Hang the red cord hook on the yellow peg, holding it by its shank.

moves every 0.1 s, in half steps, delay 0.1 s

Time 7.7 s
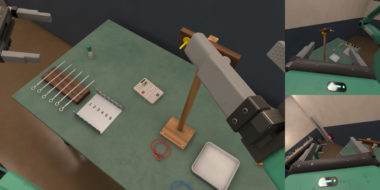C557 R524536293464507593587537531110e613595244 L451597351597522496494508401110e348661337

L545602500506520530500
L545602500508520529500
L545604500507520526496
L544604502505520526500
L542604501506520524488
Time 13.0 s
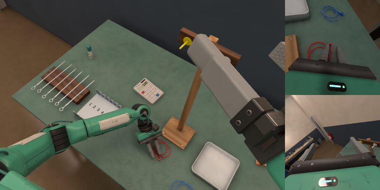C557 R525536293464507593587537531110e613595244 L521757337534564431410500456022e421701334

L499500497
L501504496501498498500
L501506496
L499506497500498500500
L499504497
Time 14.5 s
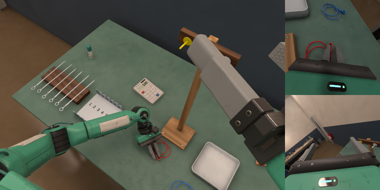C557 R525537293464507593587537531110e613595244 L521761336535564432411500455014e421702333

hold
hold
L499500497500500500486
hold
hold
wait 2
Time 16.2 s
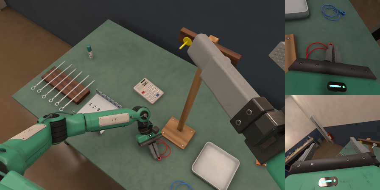C557 R525536293464507593587537531110e613595244 L521756336537564433412501453005e417694342

L504422501499482480500
L506414502499476476500
L506416502499472474500
L507416503500470472500
L507420503500472472500
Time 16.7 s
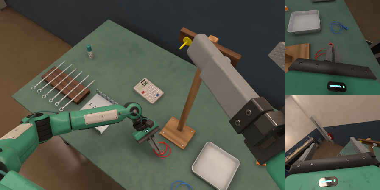C557 R525536293464507593587537531110e613595244 L523736337562554444426518435005e400694341

L507422505499472470500
L507424505499470470500
L506424507498470471500
L506422507500470472500
L508424507501472470500
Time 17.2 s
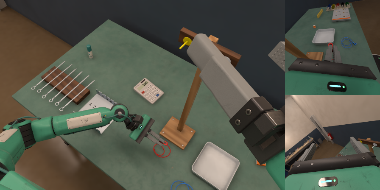C557 R525536293464507593587537531110e613595244 L525718338584537461449532420005e388696334

L507424509501472470500
L505426510498472471500
L505424510498472471500
L505426510501472470500
L505426510501472470500
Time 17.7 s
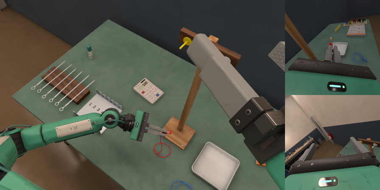C557 R525536293464507593587537531110e613595244 L527698341598514484480541411005e383700326

L502426511499472470500
L502424511499472468500
L499426513499474468500
L499426513499474468500
L499428515499474470500e529528464
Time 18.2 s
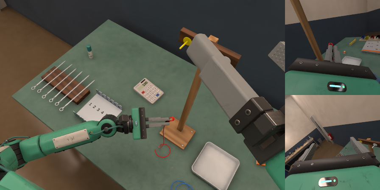C557 R525536293464507593587537531110e613595244 L527678345598483510516540410005e386707316

L497428514499476468500e533524470
L495426513500476466500
L492432514499476468500e532514489
L491430514499476468500e537512493
L491432512500478466500e541510494
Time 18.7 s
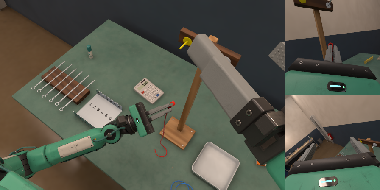C557 R525536293464507593587537531110e613595244 L527662349587460529543532416005e394712310

L491430514500478466500e546510496
L489434513502478467500e551510496
L489436513502478467500e555510495
L487438512502478467500e560508495
L488442510501480468500e559506497
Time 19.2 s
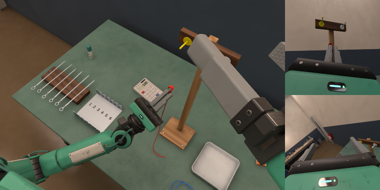C557 R525536293464507593587537531110e613595244 L524643354561435545568514428005e407714308

L488446510501482470500
L488458508500486477500
L489466506500488483500
hold
L496494500500498496500
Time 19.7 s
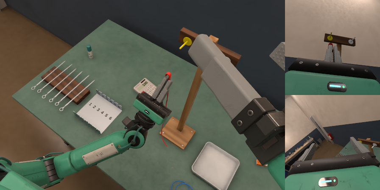C557 R525536293464507593587537531110e613595244 L522633356542425551578501437005e418715307

L496498499
hold
hold
hold
hold
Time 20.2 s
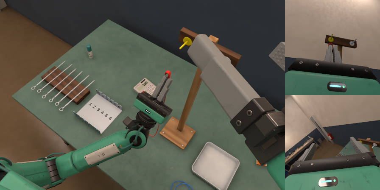C557 R525536293464507593587537531110e613595244 L522633356541425551578500437005e418715307

hold
hold
hold
hold
hold
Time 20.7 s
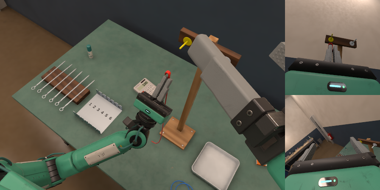C557 R525536293464507593587537531110e613595244 L522633356541425551578500437005e418715307

hold
hold
hold
hold
hold
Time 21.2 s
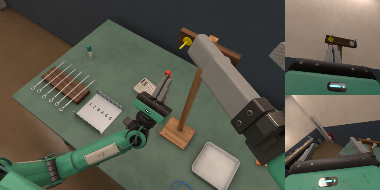C557 R525536293464507593587537531110e613595244 L522633356541425551578500437005e418715307

hold
hold
hold
hold
hold
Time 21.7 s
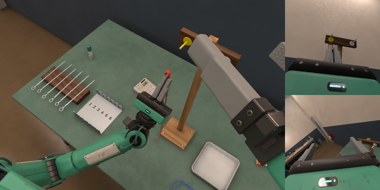C557 R525536293464507593587537531110e613595244 L522633356541425551578500437005e418715307

hold
hold
hold
hold
hold
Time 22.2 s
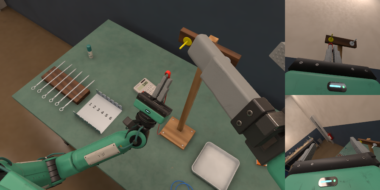C557 R525536293464507593587537531110e613595244 L522633356541425551578500437005e418715307

hold
hold
hold
hold
hold
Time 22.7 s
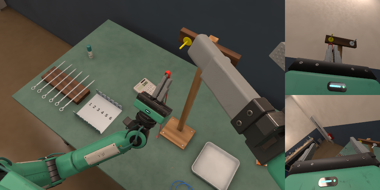C557 R525536293464507593587537531110e613595244 L522633356541425551578500437005e418715307

hold
hold
hold
hold
hold
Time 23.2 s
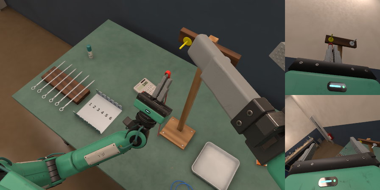C557 R525536293464507593587537531110e613595244 L522633356541425551578500437005e418715307

hold
L503468503
L507438509
L513420511500502500500
L514422514
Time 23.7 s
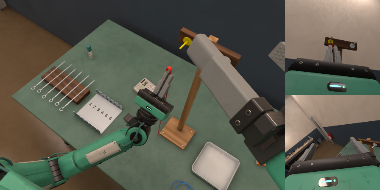C557 R525536293464507593587537531110e613595244 L523625357541425551578500437005e426715307

L513436516500502500500
L511456515500502500500
L505476510500502500500
L499490504
hold
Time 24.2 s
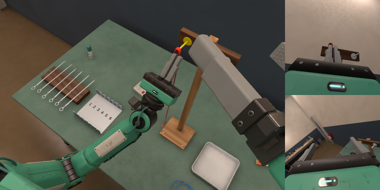C557 R525536293464507593587537531110e613595244 L527613361542425550576500435005e436713307

hold
hold
hold
hold
L496500499
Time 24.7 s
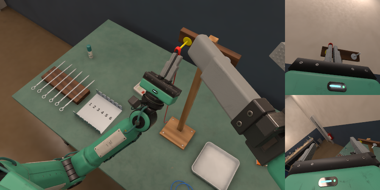C557 R525536293464507593587537531110e613595244 L527614361543425550576500435005e436713307

hold
hold
hold
hold
hold
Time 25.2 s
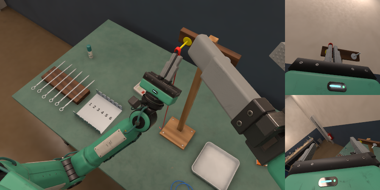C557 R525536293464507593587537531110e613595244 L527614361543425550576500435005e436713307

hold
hold
hold
hold
hold
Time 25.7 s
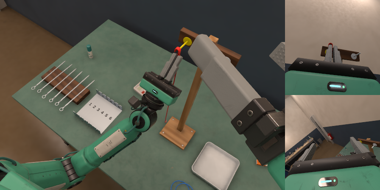C557 R525536293464507593587537531110e613595244 L527614361543425550576500435005e436713307

hold
hold
hold
hold
hold
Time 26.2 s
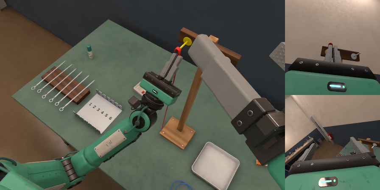C557 R525536293464507593587537531110e613595244 L527614361543425550576500435005e436713307

hold
hold
hold
hold
hold
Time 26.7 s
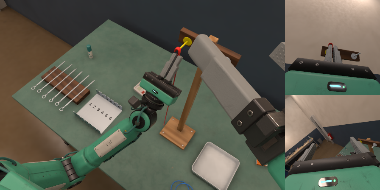C557 R525536293464507593587537531110e613595244 L527614361543425550576500435005e436713307

hold
L497498501
L499498504
L502498507
L502500507
L503500508
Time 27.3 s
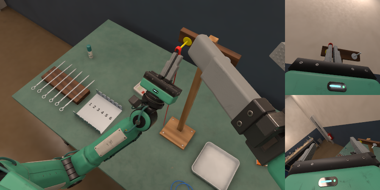C557 R525536293464507593587537531110e613595244 L528614362543425550576500435005e436713308

L503500508
L503498508
L502500507
L502500507
L504502506
